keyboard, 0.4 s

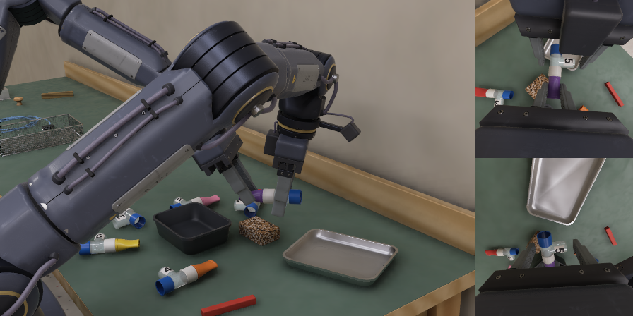R 54 405 933, -21 98 4, -20 0 -98, 76. L -2 404 959, 49 87 -10, -20 0 -98, 24. Camera 509, -2 33 94, 100 5 0

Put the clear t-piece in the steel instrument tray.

R> x39 L> x23
